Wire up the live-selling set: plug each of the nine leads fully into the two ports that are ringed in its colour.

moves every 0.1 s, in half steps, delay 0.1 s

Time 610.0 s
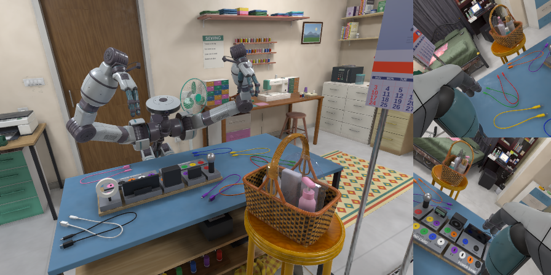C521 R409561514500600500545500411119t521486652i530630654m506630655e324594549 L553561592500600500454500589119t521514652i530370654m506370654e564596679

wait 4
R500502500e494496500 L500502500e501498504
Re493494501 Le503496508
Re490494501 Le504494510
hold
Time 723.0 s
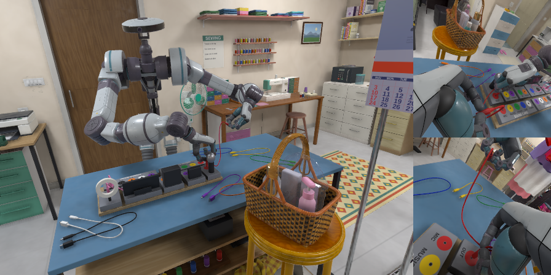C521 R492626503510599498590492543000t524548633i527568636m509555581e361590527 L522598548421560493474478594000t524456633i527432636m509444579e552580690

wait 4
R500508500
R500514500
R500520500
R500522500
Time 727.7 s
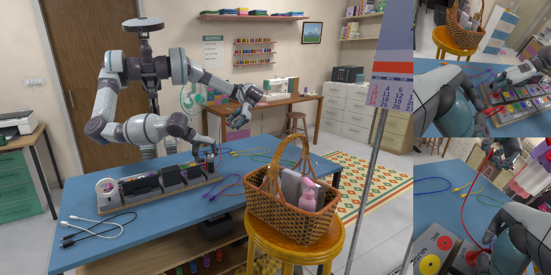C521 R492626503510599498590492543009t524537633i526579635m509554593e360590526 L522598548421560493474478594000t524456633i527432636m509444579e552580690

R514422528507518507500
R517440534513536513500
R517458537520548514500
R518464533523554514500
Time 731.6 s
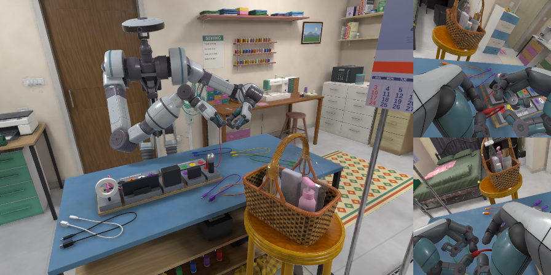C521 R516592545567567531523520405009t524537633i526579635m509554593e377615553 L522598548421560493474478594000t524456633i527432636m509444579e552580690

R513510504e494490486
Re494490486
Rm499500500
hold
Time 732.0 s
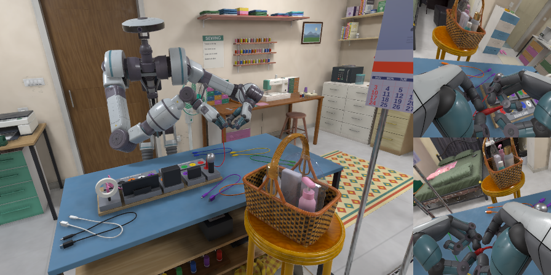C521 R519595546568567531524520405009t524537633i526579635m509554593e376615552 L522598548421560493474478594000t523456633i527432636m509444579e552580690

Lt502494498
hold
hold
Rt500503500i500497500
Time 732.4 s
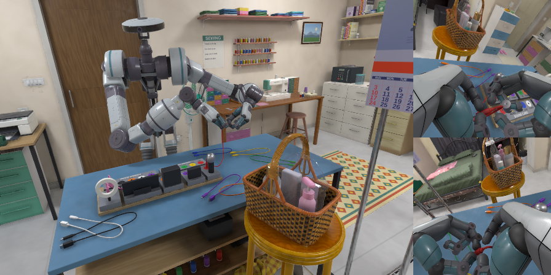C521 R519595546568567531524520405009t524537633i526579635m508554593e376615552 L522598548421560493475478594000t524456633i527432636m509444579e552580690

Rt500505500i500495500
hold
Rt500503500i500495500
Rt500502500i500495500
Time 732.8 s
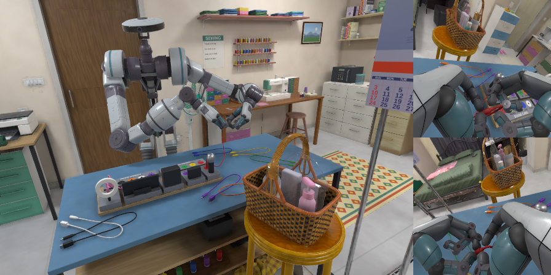C521 R519595546568567531524520405003t524541633i527575635m508554593e376615552 L522598548421560493475478594000t524456633i527432636m509444579e552580690

Rt500502500
Rt500503500i500495500
Rt500504500i500495500
Rt500504500i500495500
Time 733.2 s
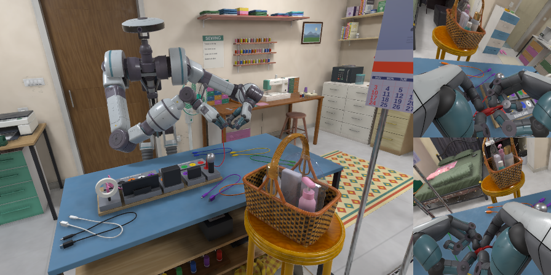C521 R519595546568567531524520405000t524543633i527571635m508554593e376615552 L522598548421560493475478594000t524456633i527432636m509444579e552580690

Rt500504500i500501500
Rt500504500
Rt500505499
Rt500505500
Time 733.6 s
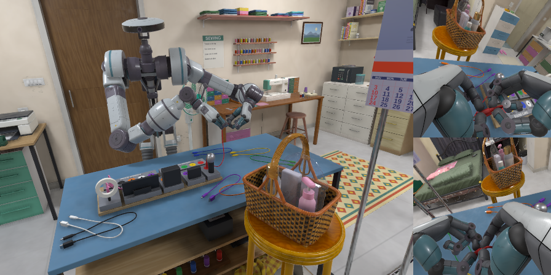C521 R519595546568567531524520405000t524547634i527570636m508554593e376615552 L522598548421560493475478594000t524456633i527432636m509444579e552580690

Rt500500499i500498499
Rt501502498i501495498m501500498
Rt501502498m501499496
Rt501504498i501495498
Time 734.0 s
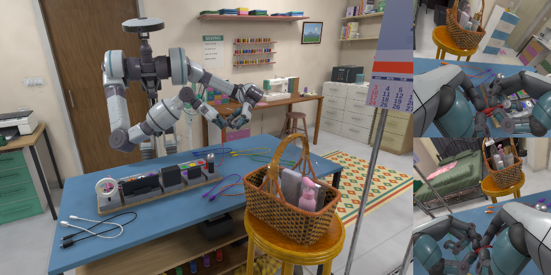C521 R519595546568567531524520405000t524548633i527570636m508554593e376615552 L522598548421560493475478594000t524456633i527432636m509444579e552580690

Ri501495498m500500496
Rt501505498m500500496
Ri501494497m500500496
Rt501506497m500500496
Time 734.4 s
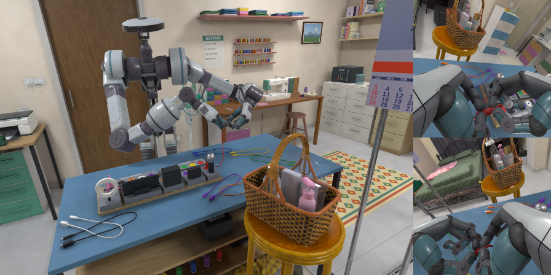C521 R519595546568567531524520405000t524548633i528569636m509554587e376615552 L522598548421560493475478594000t524456633i527432636m509444579e552580690

Ri501493497m500500496 Lt500496498i501506497
Rm500500496 Lt500499499i500502499
Rm500500497 Lt500501500i500499500
Rm500501497
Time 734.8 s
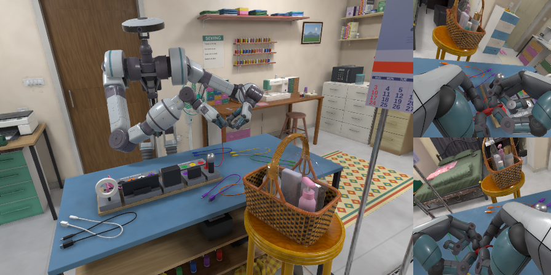C521 R519595546568567531524520405000t524548633i527569636m509554582e376615552 L522598548421560493474478594000t524457633i527432636m509444579e552580690

Rt501504498i501495498 Lt500501500i500498500
Rm500502498
Lt500504500i499497500
Rt500505498 Lt501508500i499492500m500501504
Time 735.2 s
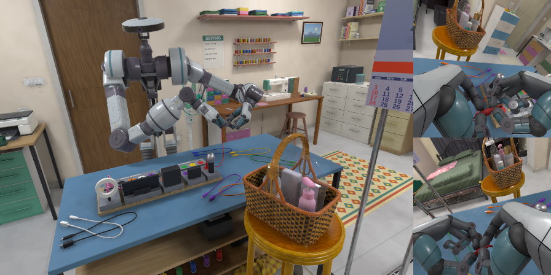C521 R519595546568567531524520405000t524548633i528569636m509555579e376615552 L522598548421560493474478594000t524458633i527430636m509444579e552580690

Lt501508500i499491500m500501508
Rt500504498i500496498m500499501 Lt500504500m500502509
Rm500499502 Lt500499500m500500508
Lm500500506
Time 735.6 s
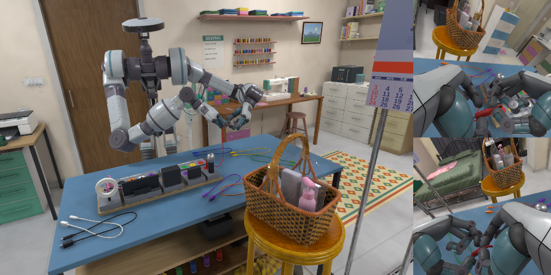C521 R519595546568567531524520405000t524548633i528569636m509556579e376615552 L522598548421560493474478594012t525466633i526422636m509446586e552580690

Rm500500502 Lt500498500
Li500500499
L503500500t500499500
R494502494499494504500 L517498503
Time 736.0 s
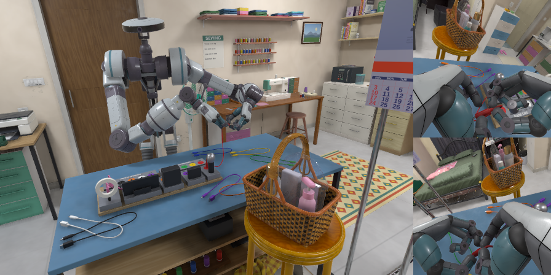C521 R519595546568567531524520405000t524548633i527569636m509555581e376615552 L522598548421560493475478594010t524463633i526421635m509446592e552580690

R486506486494488511500 L537496506
R475508474490482521500 L566494507
R466514469486476528500m500500501 L589496502500504497500
R459514462482470532500m500500502 L610498492500516483500
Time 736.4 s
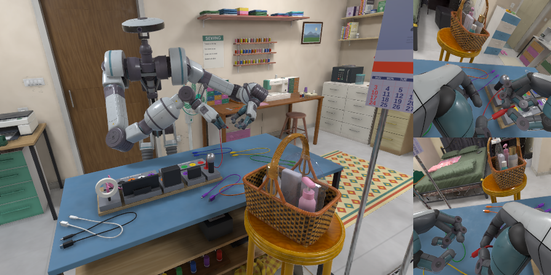C521 R515596543558574533530518406000t524548633i527569636m509555581e375611547 L531597549421560493474478594009t524463633i526421635m509446592e552580690

R456518459477466534500e472432432 L619500483501530467500
R453518456474464534500e470430433 L622498478500538458500
R452520457473464532500e473432442 L620498476497540455500e558408431
R452520460472464531500m500499501 L620500479492540455500e550412436
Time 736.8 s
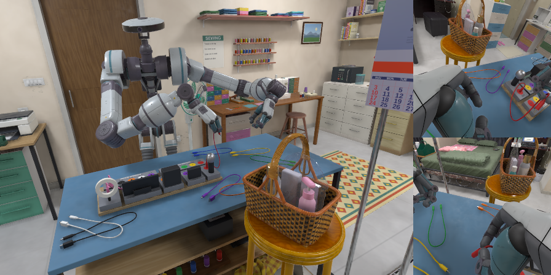C521 R505601535531590529548512413000t524548633i527569636m509555583e370598534 L556597546435576507490482598009t524463633i526421635m509446592e561570680

R452518463469464528500 L619498480489540455500
R452522463467466527500 L619502483487538456500
R452526463466466525500m500500501 L619502480485538456500
R451530465466468523500 L619504480480540458500e520440458
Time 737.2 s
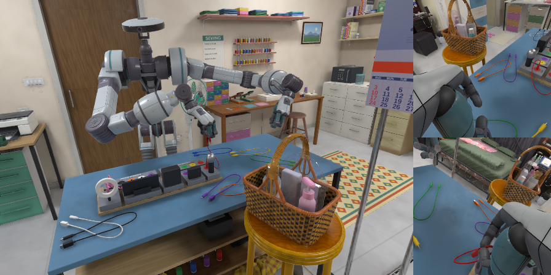C521 R494606526507599512566505425000t524548633i527569636m509554584e363587525 L582598543464592514513490599009t524463633i526421635m509446592e570553668

R449536463470472518500 L616504483477540460500e517438463
R458546472482482510500 L603504487479534465500e510462470
R470554479 L588502489480528472500e503498475
R484550490 L561504490486520480500
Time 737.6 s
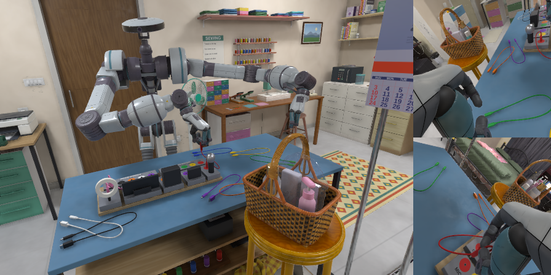C521 R484614519495600495577500437000t524548633i527569636m509554585e354581521 L605599540491599506536498593009t524463633i526421635m509446592e573542660

R496538499 L541506493490514487500
R501514499 L521500496494508492500
hold
R499502501
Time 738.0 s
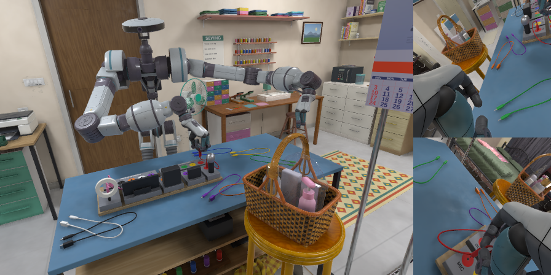C521 R483620518495600495577500437000t524548633i527569636m509554585e351585523 L614599539500600500545500590009t524463633i526421635m509446592e573546656

L499498499
hold
hold
hold
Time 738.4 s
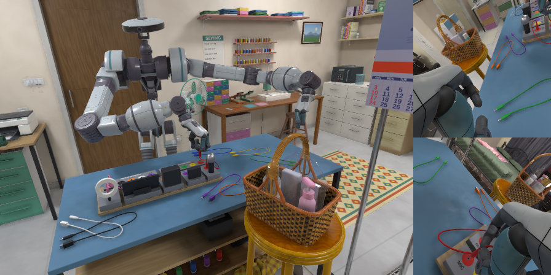C521 R483620518496600495577500437000t524548633i527569636m509554585e351585523 L613599538500600500545500590009t524463633i526421635m509446592e573546656

hold
hold
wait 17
R500506497494500497500e492498500
R499512496489500494500
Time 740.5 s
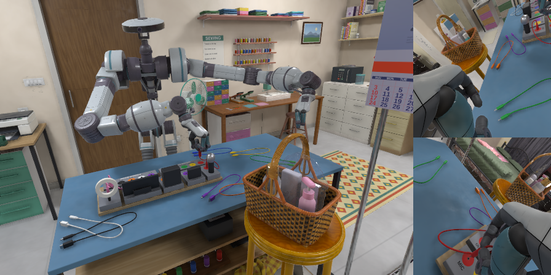C521 R483620518496600495577500436000t524548633i527569636m509554585e351585523 L613599538500600500544500590009t524463633i526421635m509446592e573546656

R499516496
R499516499
R499508499499500499500
hold
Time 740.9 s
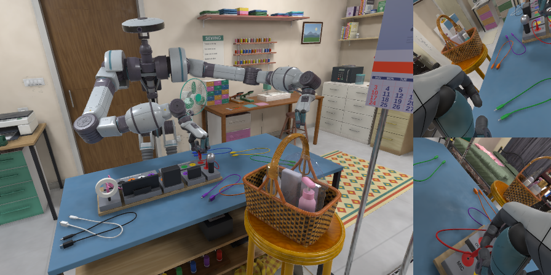C521 R483623517498599490577495437000t524548633i527569636m509554585e349586524 L613599538500600500544500590009t524463633i526421635m509446592e573546656

R500500500
hold
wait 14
R500504500
R500506503
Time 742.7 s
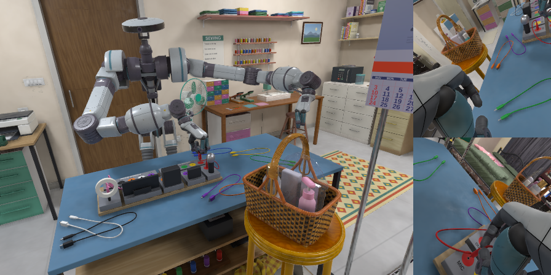C521 R483623517499599490577494437000t524548633i527569636m509554585e349587524 L613599538500600500544500590009t524463633i526421635m509446592e573546656

R500510503
R500508500
R500510497
R501508499
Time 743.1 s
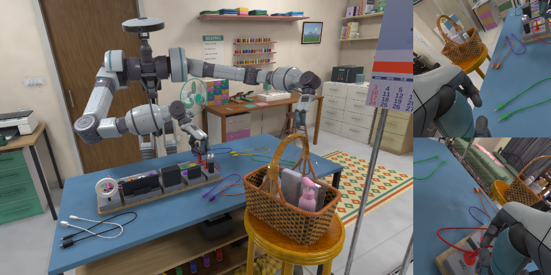C521 R483625517499599490577494437000t524548633i527569636m509554585e349587525 L613599538500600500544500590009t524463633i526421635m509446592e573546656

R500506500
hold
hold
hold
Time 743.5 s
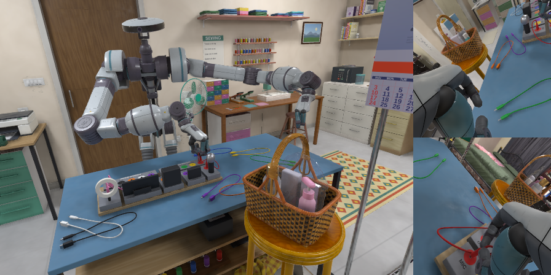C521 R483626517499599490577494437000t524548633i527569636m509554585e349588525 L613599538500600500544500590009t524463633i526421635m509446592e573546656

hold
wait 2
R500506500
R500514500
R500518500t501505497i501495497m500501498
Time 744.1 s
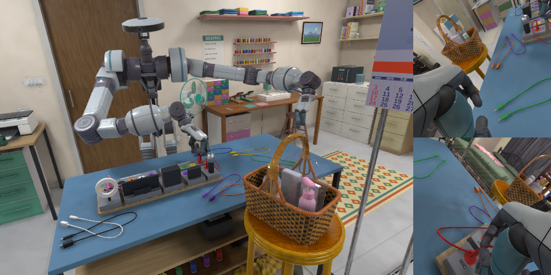C521 R483626517499599490577494437000t524548633i527569636m509554585e349588525 L613599538500600500544500590009t524463633i526421635m509446592e573546656

R500520500
R500520500t501507497i501494497m500500497
R500524500i501493497m500500497
R499528499
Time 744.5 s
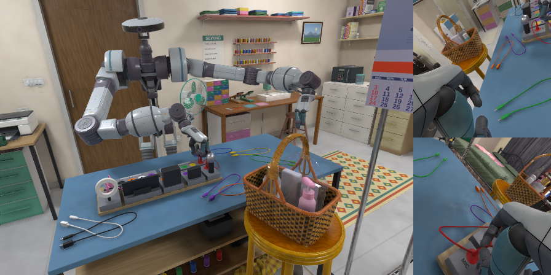C521 R483628517499599490577494437000t524548633i527569635m509555582e348589526 L613599539500600500544500590009t524463633i526421635m509446592e573546656

R499528499m500501497
R499528499
R499520499
R499516499e499498499
